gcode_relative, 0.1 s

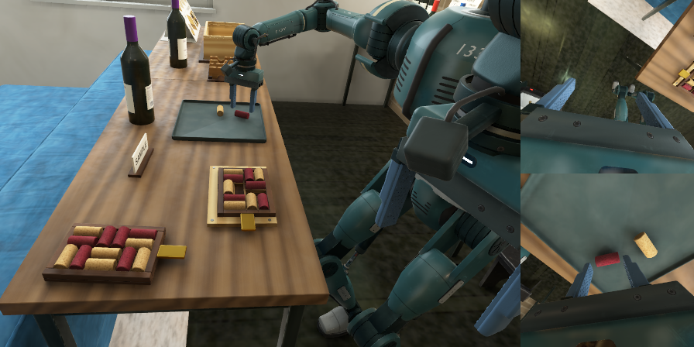R 340 -472 865, 0 1 -100, 72 -69 0, 55. L 467 361 1087, 0 0 -100, 0 -100 0, 110. Base. Camera 698 490 1302, -35 -75 -56, -93 37 8

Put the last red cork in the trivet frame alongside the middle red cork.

T1 G91 G1 X-0.3 Y-0.1 Z-3.4
